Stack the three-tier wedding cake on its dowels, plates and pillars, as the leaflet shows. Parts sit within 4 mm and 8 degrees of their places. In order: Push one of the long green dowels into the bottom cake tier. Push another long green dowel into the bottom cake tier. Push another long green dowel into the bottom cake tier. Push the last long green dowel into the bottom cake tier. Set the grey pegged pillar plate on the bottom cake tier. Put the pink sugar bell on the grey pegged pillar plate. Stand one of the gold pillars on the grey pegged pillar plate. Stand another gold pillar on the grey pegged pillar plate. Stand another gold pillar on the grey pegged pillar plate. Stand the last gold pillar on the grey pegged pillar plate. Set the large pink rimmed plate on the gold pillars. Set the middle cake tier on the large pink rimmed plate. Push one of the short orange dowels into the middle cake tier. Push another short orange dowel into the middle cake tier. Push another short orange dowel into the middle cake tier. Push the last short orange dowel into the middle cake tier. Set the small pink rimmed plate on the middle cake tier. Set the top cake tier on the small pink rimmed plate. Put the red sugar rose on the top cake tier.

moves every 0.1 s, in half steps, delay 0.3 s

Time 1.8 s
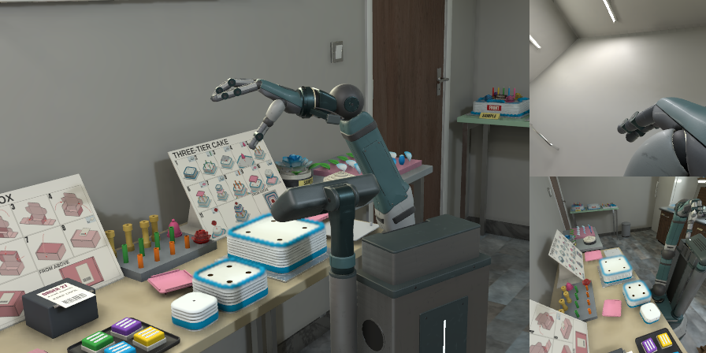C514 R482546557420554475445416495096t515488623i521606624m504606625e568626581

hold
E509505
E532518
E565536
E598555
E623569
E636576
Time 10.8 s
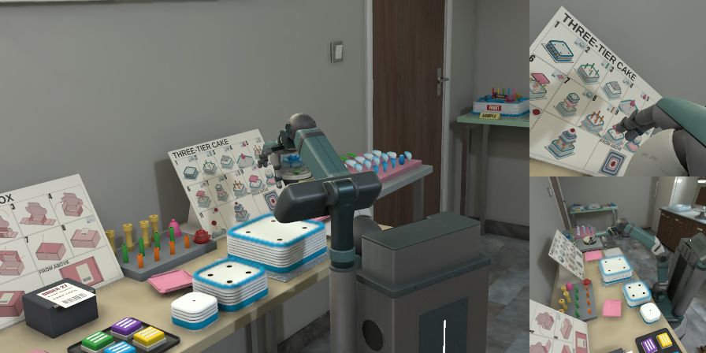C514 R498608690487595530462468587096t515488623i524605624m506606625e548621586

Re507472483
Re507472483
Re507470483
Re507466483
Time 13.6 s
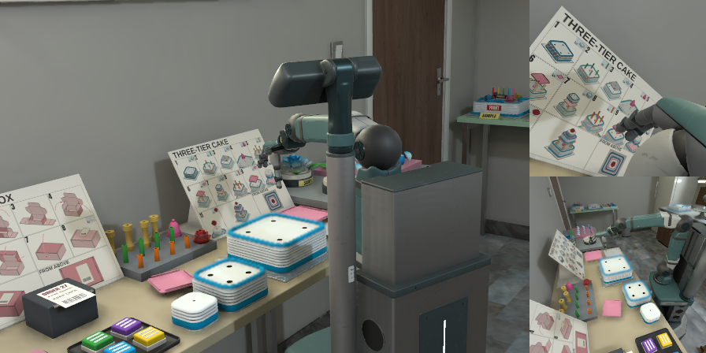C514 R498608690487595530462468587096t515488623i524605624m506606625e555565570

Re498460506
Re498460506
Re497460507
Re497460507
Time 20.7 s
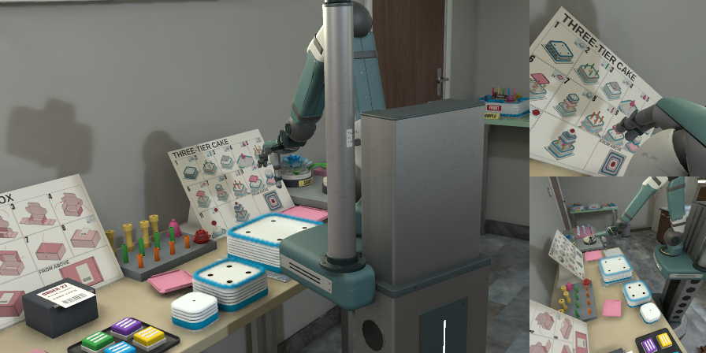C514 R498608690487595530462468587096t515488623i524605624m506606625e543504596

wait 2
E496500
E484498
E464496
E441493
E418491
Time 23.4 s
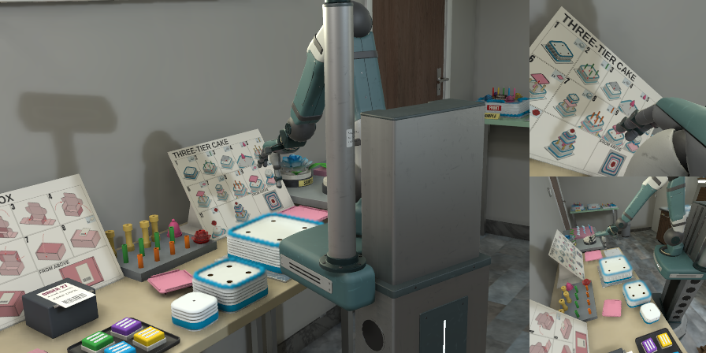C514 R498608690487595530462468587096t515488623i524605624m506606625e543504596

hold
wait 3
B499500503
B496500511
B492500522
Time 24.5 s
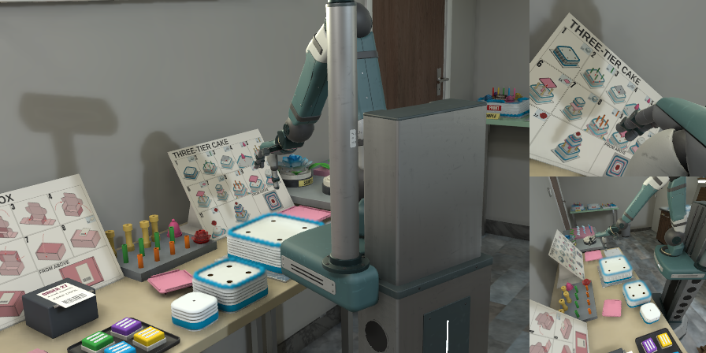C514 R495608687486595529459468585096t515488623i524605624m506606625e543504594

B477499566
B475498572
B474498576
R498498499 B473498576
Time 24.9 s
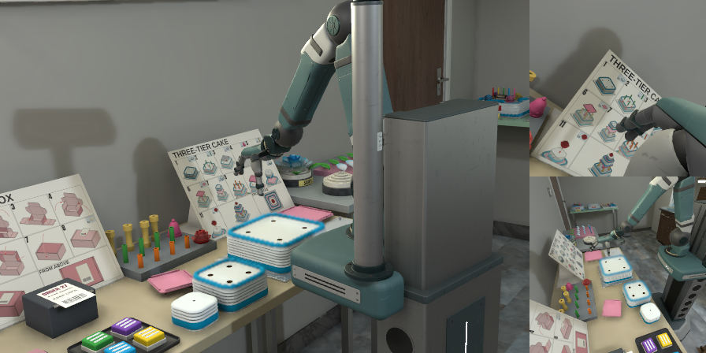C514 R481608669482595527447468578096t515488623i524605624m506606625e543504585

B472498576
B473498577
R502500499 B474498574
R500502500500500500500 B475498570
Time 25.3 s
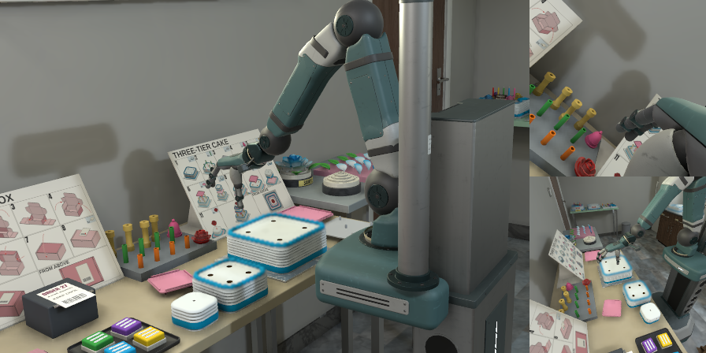C514 R466608639476595522430468564096t515488623i524605624m506606625e546504572

B477498564
B480499558
R498500501 B483499549
B486499541
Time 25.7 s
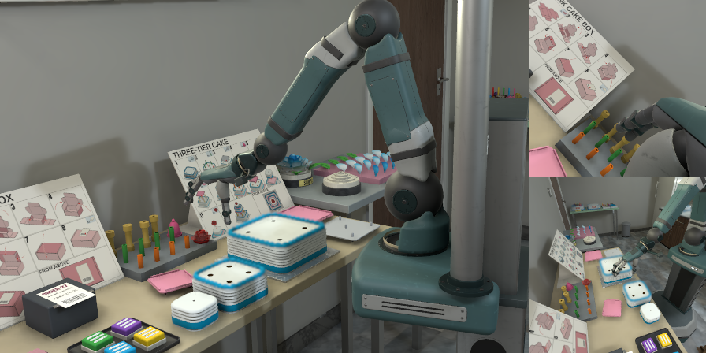C514 R459608607472595516417468546096t515488623i524605624m506606625e552504559

B489499531
R501500502 B492499521
B496499510
hold
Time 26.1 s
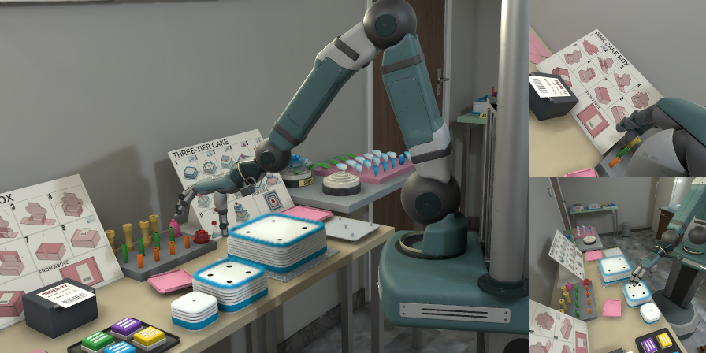C514 R458608584470595511411468533096t515488623i524605624m506606625e558504552

hold
hold
hold
R492500521499504498500t500508501i500489501m500492500 B500500500
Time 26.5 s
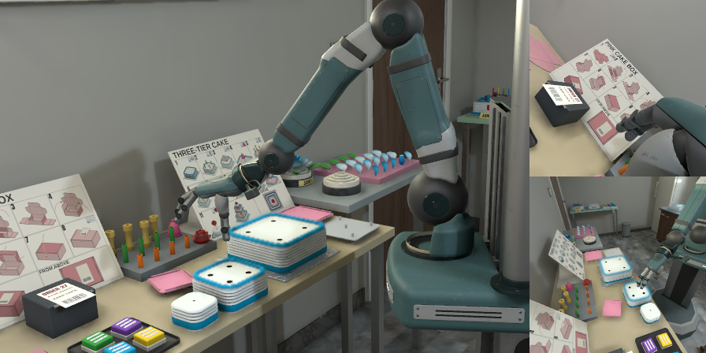C514 R459608579469595510410468529096t515488623i524605624m506606625e560504550

R482500548499510498500t500511501i500485501m500488500
R473500572499514496500t500514501i500486501m500488500
R470500588498514494500t500512500i500489500m500488500
R469500597498516494500t500512500i500489500m500488500
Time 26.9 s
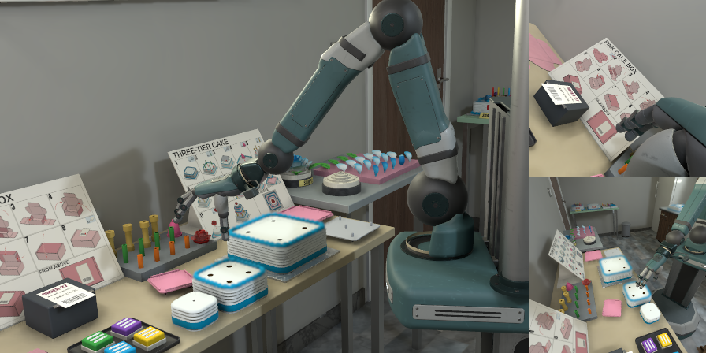C514 R458608581470595510410468530096t515489623i524603625m506605625e559504551

R468498599499516496500t500512500i500490500m500488500
R468498599499514496500t500512500i500489500m501488500
R468500601498514494500t500511500i500488500m501488500
R468500601498514494500t500510500i500488500m500488500
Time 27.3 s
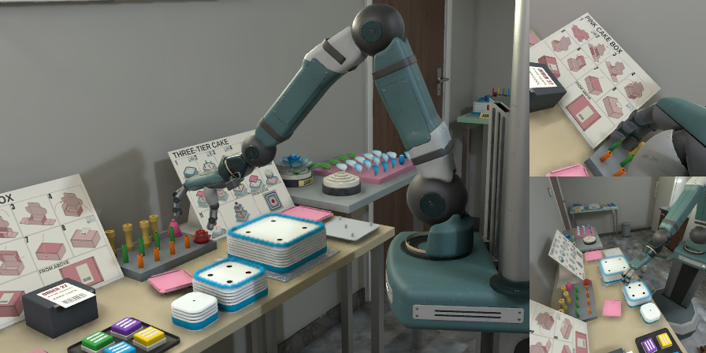C514 R451608601475596511413473542063t515507624i524583626m506587625e549508559

R468498601499512496500t500509500i500494500m500488500
R468498599499512496500t500509500i500494500m500495500
R468500599499512496500t500503500i500496500m500495500
R468500599499510496500t500504500m500497500
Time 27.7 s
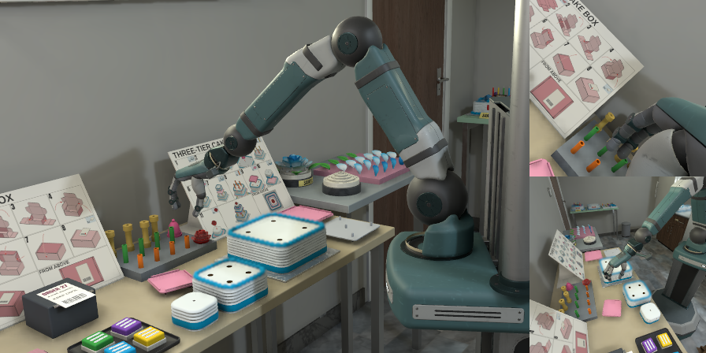C514 R444608620480597512417477550039t515519624i524571626m507574625e542512566

R469502599499510496500t500502499i500497499m500498499
R469508599496510495500t501511497i499494498m500495498
R469516597496510493500t500503499i500498499m500498499
R469532590497508497500t500508498i499497499m500496499
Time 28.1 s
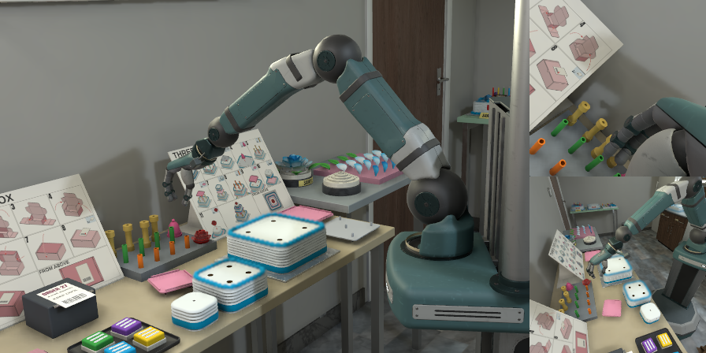C514 R436608644485598511421482558025t515526625i524565626m507566625e532524579

R473548583500506500500t501510497i499495499m499494498
R478564568503504501500t501511497
R483572552503504501500t499493502i501504501m500504501
R488562534i501507502m501506503
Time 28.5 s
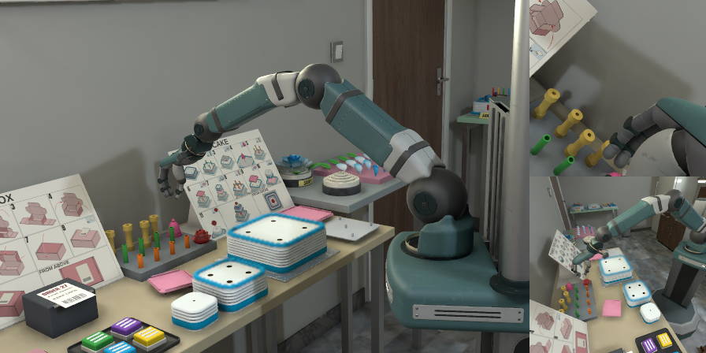C514 R430612662490599508424487563016t516532623i523562624m507563624e525537588

R493544517
R498522507
hold
hold
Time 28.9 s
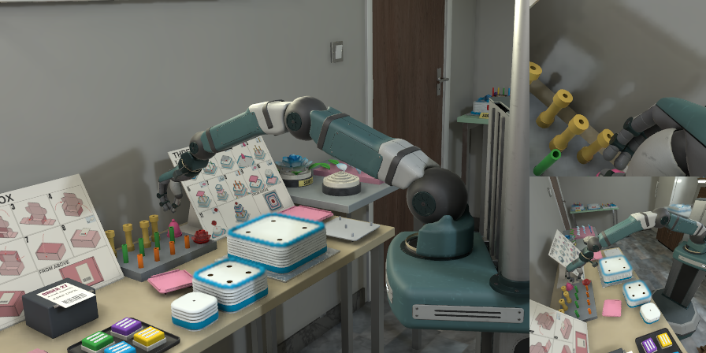C514 R426626674490599509425487565014t515533623i523562625m506563624e519555596

hold
R501522504500502500500
R501544508
R499550509
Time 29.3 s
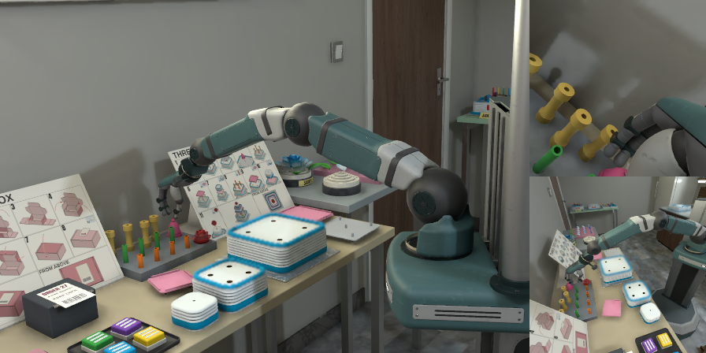C514 R426629675490599510426486565021t515529624i524565626m507565626e519557597

R496540508t500504501i500495500m500494500
R497526503
R498512501t500505501i500494500m500494500
R500504500t500506500i500494500m500494500
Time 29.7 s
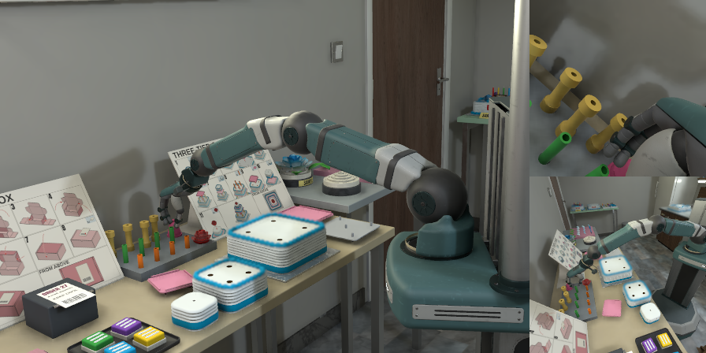C514 R426638676490599509426486566021t515528624i524565626m507565626e518562598

Rt500507500i500494500m500494500
Rt500507499i500494499m500494499
Rt501505499i500498499m499498499
Rt501507497i499497498m499498498
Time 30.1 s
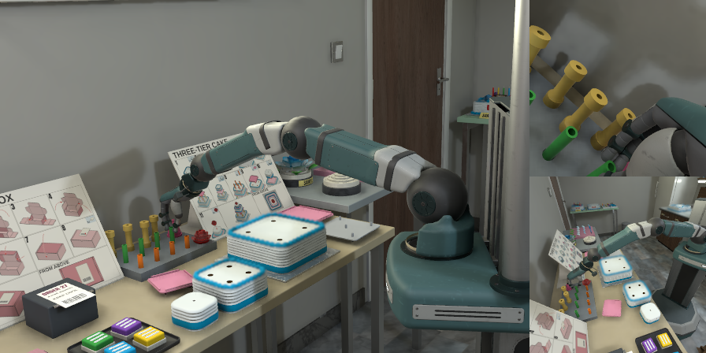C514 R425640676490599510426486566008t515534625i524557626m507556626e517565599

Rt501507497
R500496500
R500476500
R502454499t501504499m500499500
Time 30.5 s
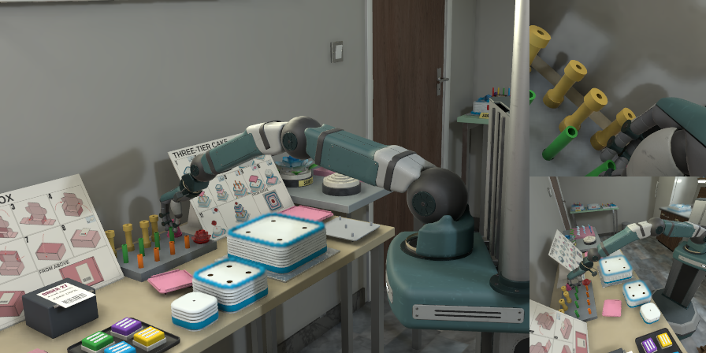C514 R425640676490599509426486566006t515536625i524557626m506555625e517565599

R502428499
R506412498
R529414492500502500500
R559430487501504502500
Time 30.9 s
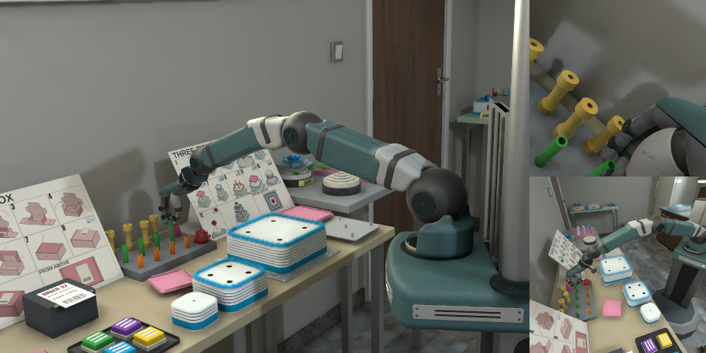C514 R426631676490599510426486566006t515536624i524557625m506555625e518560598

R582458481504506505500
R598484478504508505500
R606498477503510503500t501505499m500499499
R606502477503510503500
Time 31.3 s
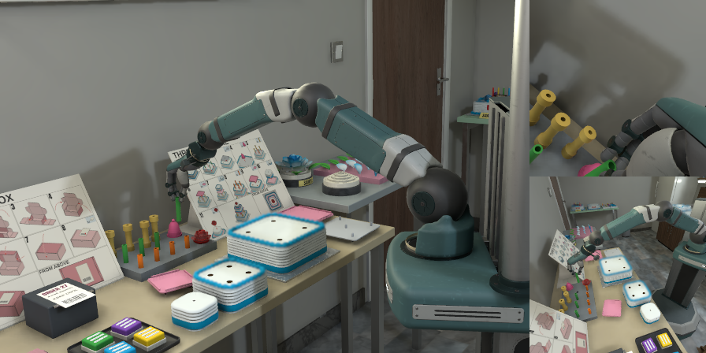C514 R437616674488599512428483568006t514535624i524557625m506555626e527540593

R606502476505510503500t501506498i499496499
R606502475505510503500
R607502479505512503500
R605502480503512503500
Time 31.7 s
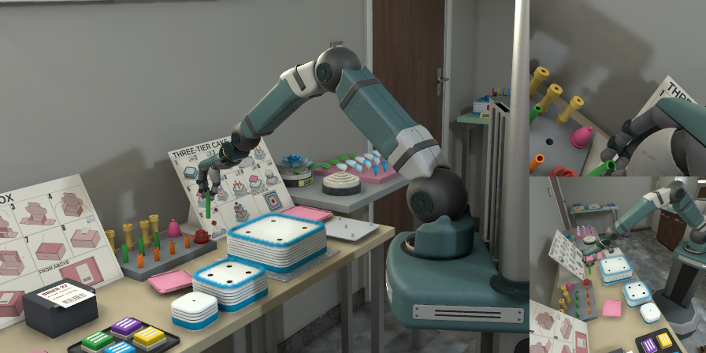C514 R457616669485598516434478572006t514536625i524557625m506555625e537527588

R606502477503512503500
R606502477505512503500
R607502479505514503500
R603502481505514503500
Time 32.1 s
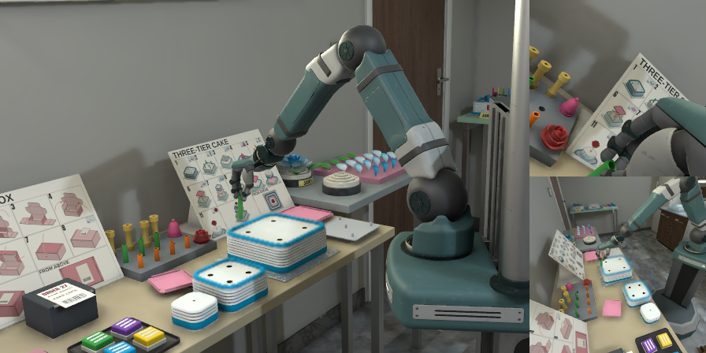C514 R483616663483596521442473577006t514536624i524557626m506555625e551514580

R591504482505514503500
R577508485504512501500
R570510487504512501500
R564512489503512501500t502504499
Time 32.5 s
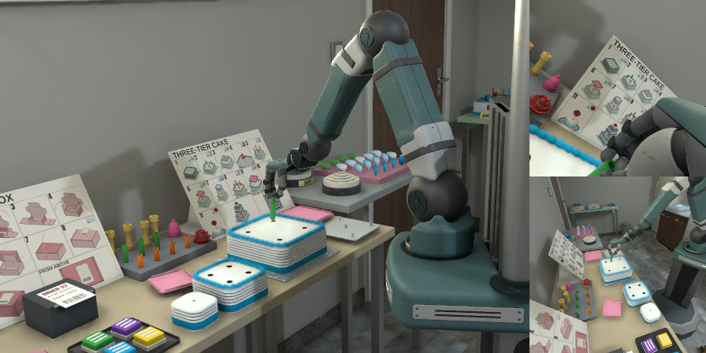C514 R502616659483595527450468580006t514536624i524557626m506555625e559510575

R556512490503510501500
R544512494502508499500
R526508496502504499500
hold
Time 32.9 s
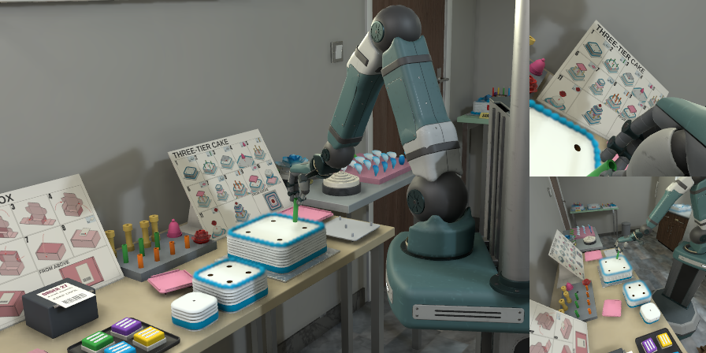C514 R517618656484594531458465584006t514536624i524557626m506555625e564507572

hold
hold
R501506496502500499500
R503510491503500501500
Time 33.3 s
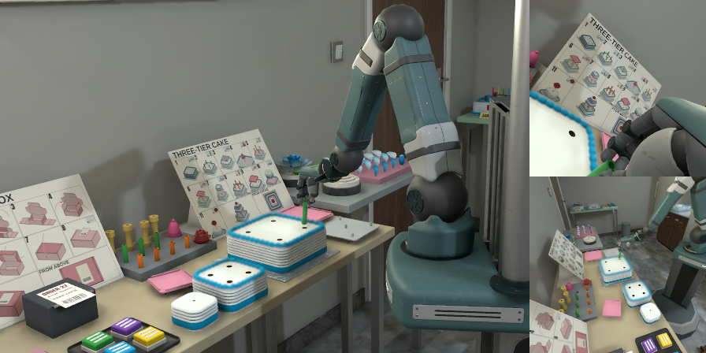C514 R521619655484593532460464584006t515536624i524557626m506555625e565507572

R501512491503500501500
R501512496
R501508496
hold
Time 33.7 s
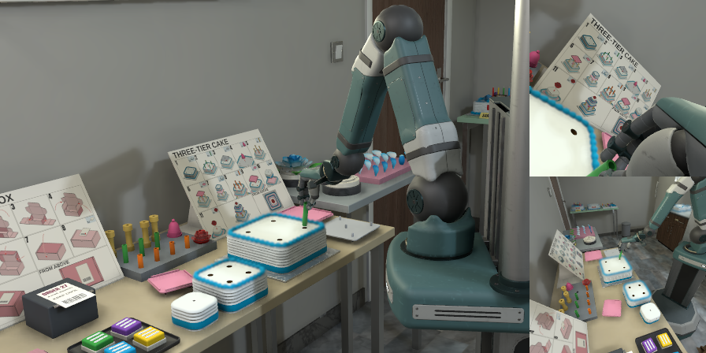C514 R522621654484593534460463583006t515536624i524557626m506555625e565507573

R499500503491500497500
R496500512481502494500
R493500517479502492500
R493502517480502492500
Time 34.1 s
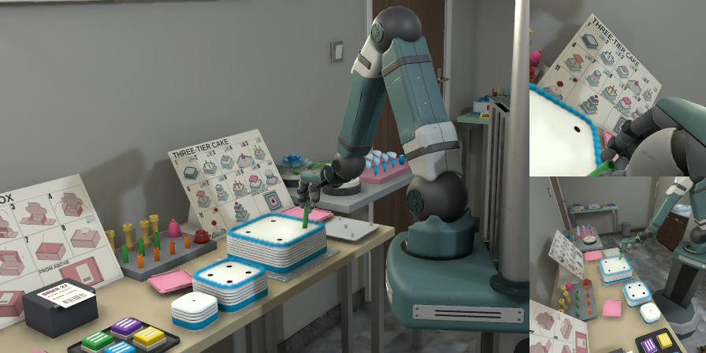C514 R522622653484593533459463584006t515536624i524557626m506555625e565508574

R494504515480502492500
R494504515483502493500
hold
R499502503497500499500
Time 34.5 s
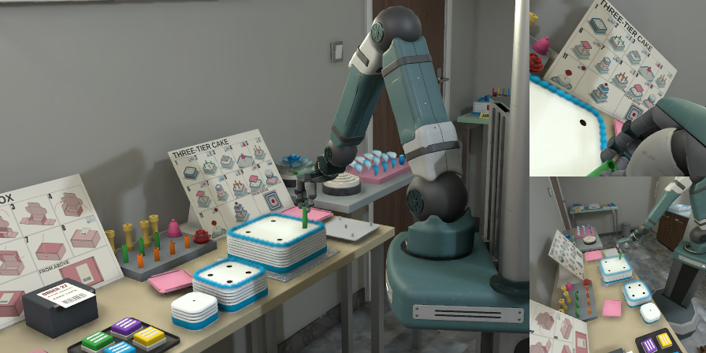C514 R521623656490598518459479589006t515536624i524557626m506555625e565508574

hold
R500500500
R500502500
R500516500
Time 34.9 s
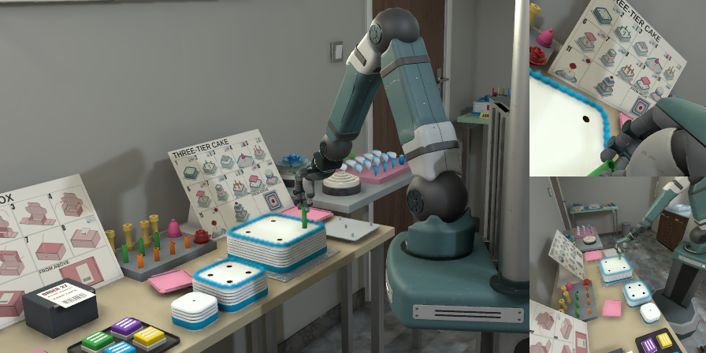C514 R520623657493599512459486590006t515536624i524557626m506555625e564508575

R500532500
R500538500
R500538500
R500532500
R500524500t500503500i499497499
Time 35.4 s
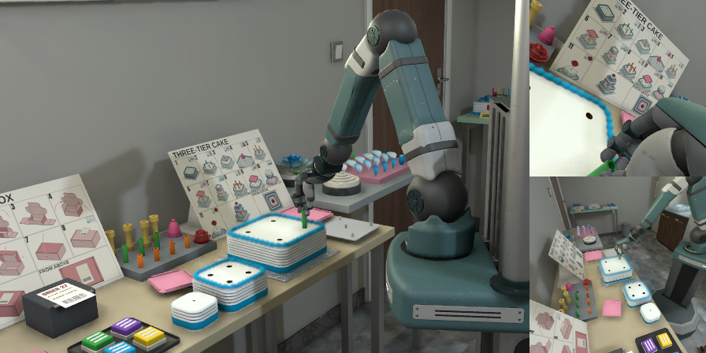C514 R520627658493599512459486590006t515536624i524557626m506555625e563510578

R500514500t500501500i500499500m500499500
R500506500t500499500i500501500m500501500
Rt500497499i500503500m500504500
Rt500495500i500505500m500506500
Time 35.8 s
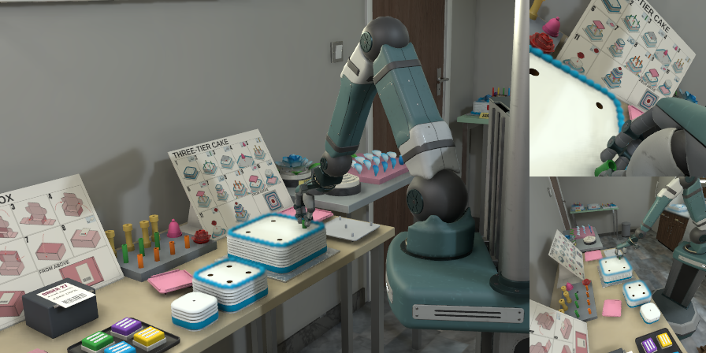C514 R520634658493599512459486590006t515535624i524557626m506555625e560513583

Rt501493500i500508500m500509500
Rt501496500i500506500
Ri500503500m500504500
R500498500
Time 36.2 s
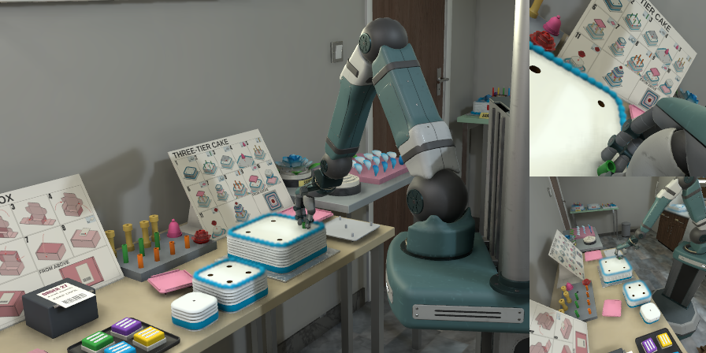C514 R520635658492599512459486590012t514533624i524560626m506558625e560513583

R494480500500498500500
R481462500500496500500
R446468503500490500500
R412488508500484500500
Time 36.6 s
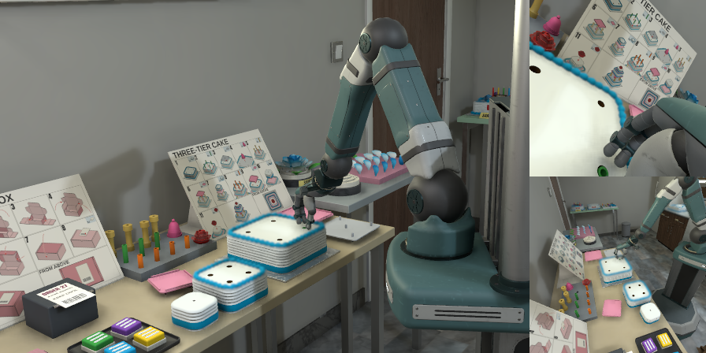C514 R520635658492599512459486590022t515529624i524565626m506565625e560513583

R392500511500480500500
R389502507500480500500
R390502505500482500500
R388502506500482500500
